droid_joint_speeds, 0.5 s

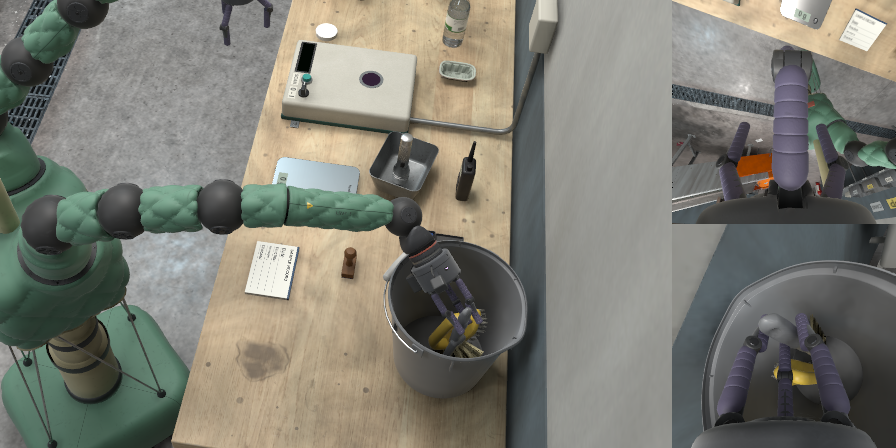R joints 34 50 7 34 -76 53 -98, 599 -823 259, 6 -85 -52, -100 -5 -2, 32. L joints -35 56 -10 35 -18 110 30, 569 -67 474, 0 0 -100, 0 -100 0, 102. Torso joints 297. Camera -116 -1249 1649, 38 45 -81, 80 -60 4

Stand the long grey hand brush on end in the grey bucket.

[0.02, 0.06, -0.01, -0.04, 0.00, -0.03, -0.01, 0.81, 0.00, 0.01, 0.00, -0.01, 0.00, 0.01, 0.00, 0.00, 0.000]
